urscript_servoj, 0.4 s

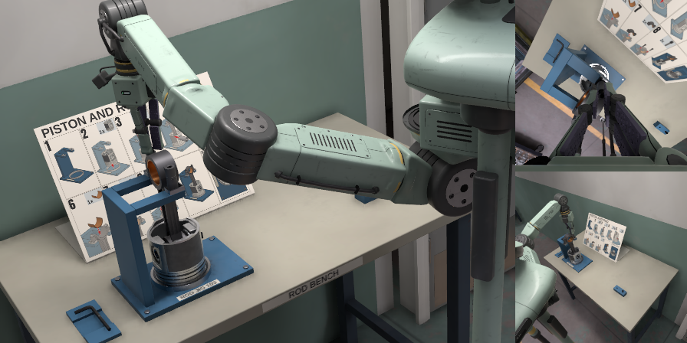R joints -54 111 74 76 72 110 -42, 759 123 1050, 0 0 -100, 24 -97 0, 9. Torso joints 609. Base. Camera -239 1142 1711, 53 -71 -47, -83 -54 -11
servoj([-0.9512, 1.9314, 1.2840, 1.3339, 1.2652, 1.9140, -0.7283])
rq_move(236)
set_torso([0.609])
set_base([0.000, 0.000, 0.0000])

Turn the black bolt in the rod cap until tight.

servoj([-0.9531, 1.9206, 1.2708, 1.3419, 1.2758, 1.9208, -0.5817])
rq_move(204)
